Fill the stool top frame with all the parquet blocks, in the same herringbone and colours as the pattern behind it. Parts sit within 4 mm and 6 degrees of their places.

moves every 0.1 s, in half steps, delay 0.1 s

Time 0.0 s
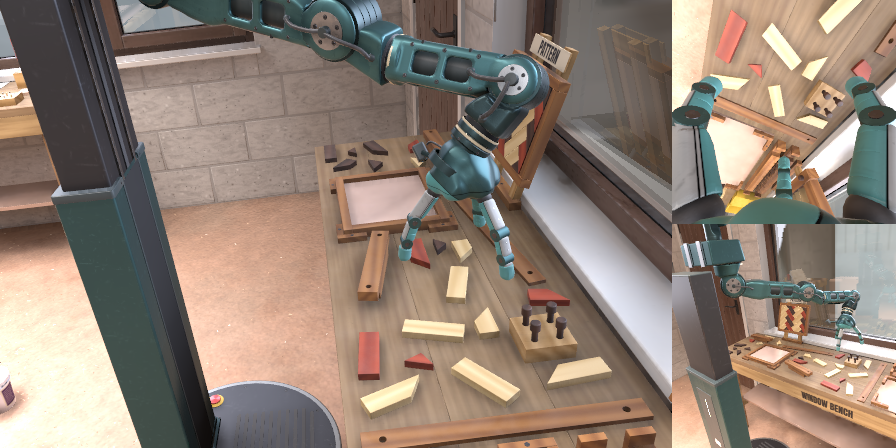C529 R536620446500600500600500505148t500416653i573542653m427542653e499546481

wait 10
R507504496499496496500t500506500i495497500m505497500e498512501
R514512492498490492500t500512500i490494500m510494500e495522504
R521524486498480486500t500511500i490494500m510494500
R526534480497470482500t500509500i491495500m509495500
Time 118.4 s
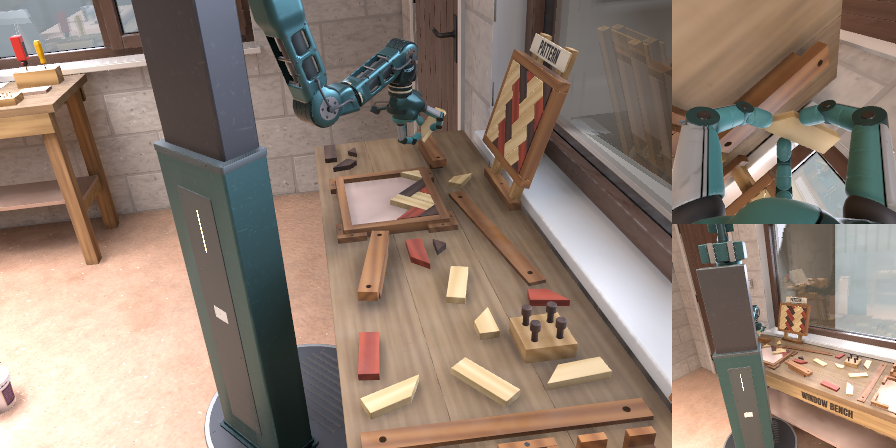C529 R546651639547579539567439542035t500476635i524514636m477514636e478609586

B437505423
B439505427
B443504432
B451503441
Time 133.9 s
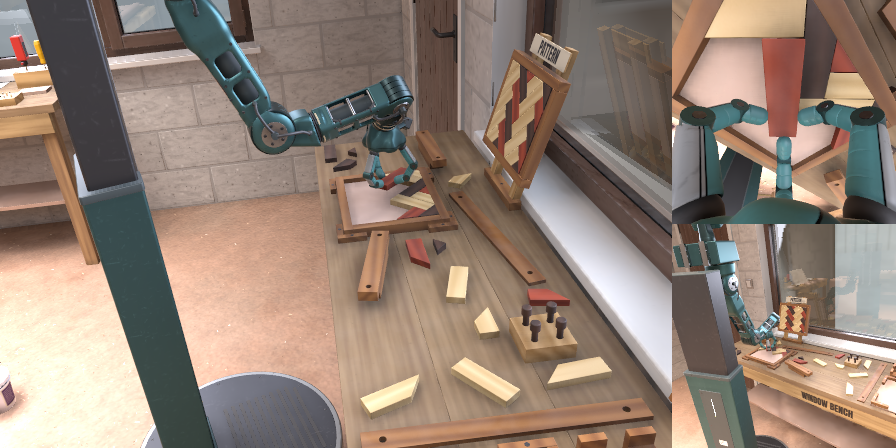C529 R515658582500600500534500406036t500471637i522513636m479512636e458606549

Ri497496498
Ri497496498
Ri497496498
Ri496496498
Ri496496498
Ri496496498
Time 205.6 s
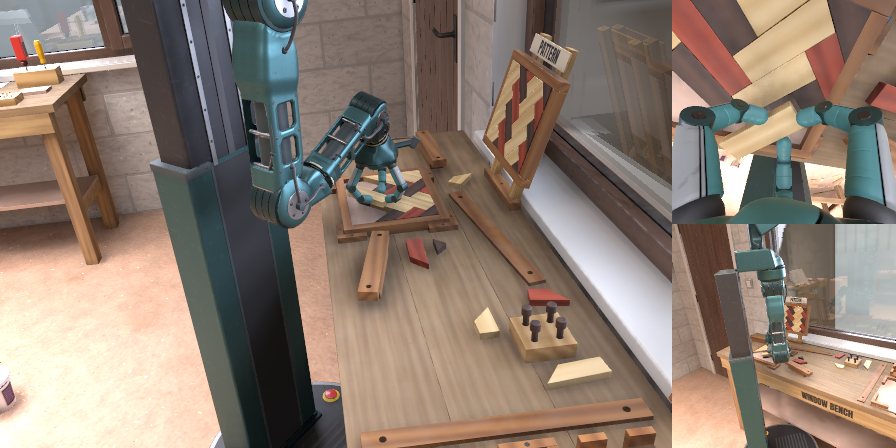C529 R510659563501600499482499402036t500471637i521512636m478513636e464622500

R498516499m503496498
R500512500499500498500m503496498
R500510500m503496498
R500508500i500501500m503496498
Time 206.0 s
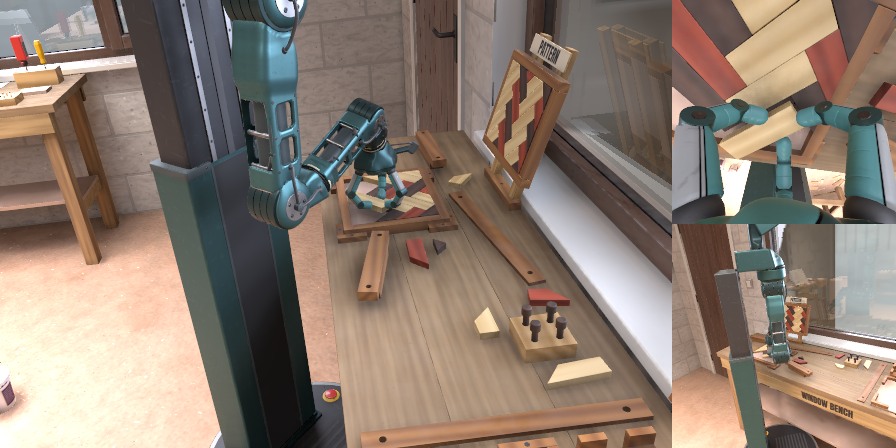C529 R510663563503600497481498402036t500471637i521512636m478513636e464622499

R502504499m503496498
R504502501m503496498
R504502501t500503498i498499498m503497498
R504502501m503497498
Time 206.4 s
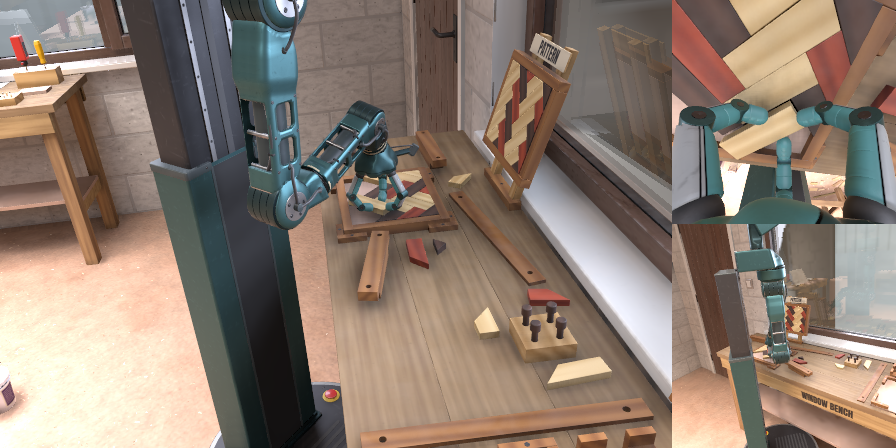C529 R511664563503600497481498402036t500471637i521512636m478513636e464622499

Ri499499499m503496498
R502502499499500498500t500504498m503496498
R498504501m503496498
R496506499501500498500m503496498
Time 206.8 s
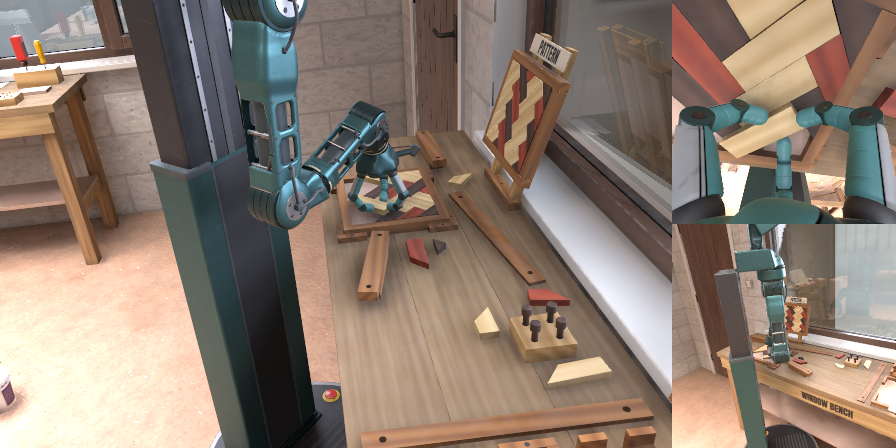C529 R511664563504600497481498402036t500471636i521512635m477513636e464622499

R498506499m503496498
R500504500m503496498
R502502501m503496498
R504500501m503496498
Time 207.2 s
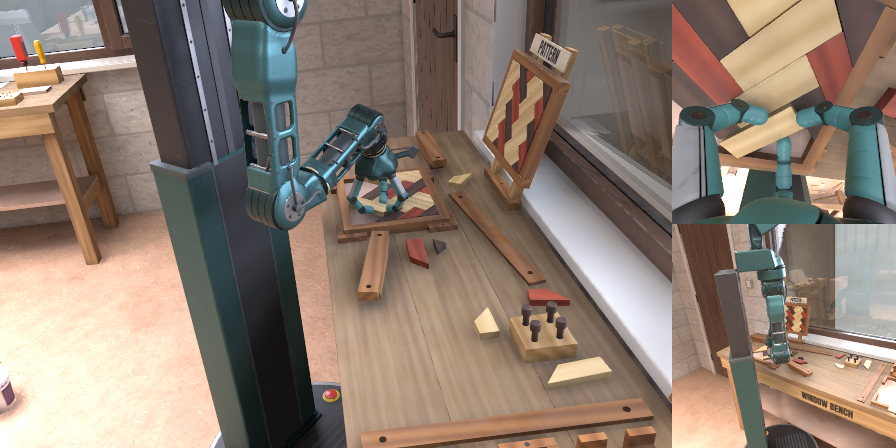C529 R511666563505600498481498402036t500471636i521512635m477513636e463622498

R504500501m503496498
Rt500502499m502497499
R502500499t500501499i500500501m501499499
Rt500499500i501500500m500500499
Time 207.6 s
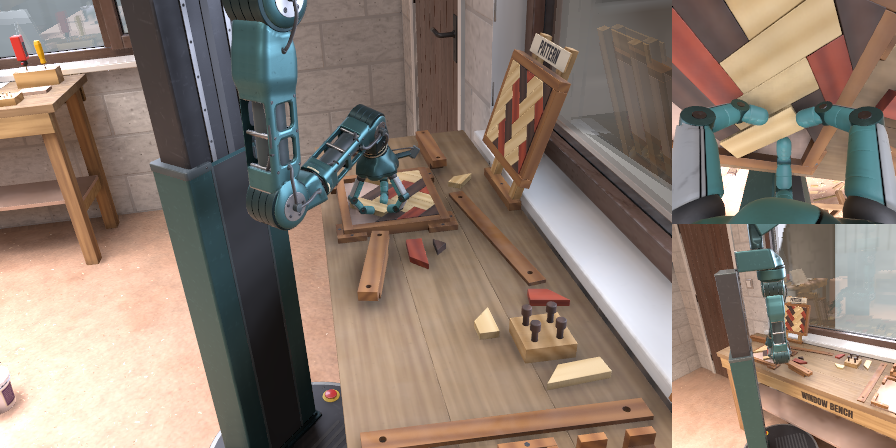C529 R511666563505600498481498402036t500472636i521512635m477513637e463622498

Rt500498500i502501500m499501500
Rt500497500i502501500m498501500
Rt500497500i503502500m497501500
Rt500496502i506503501m495503501
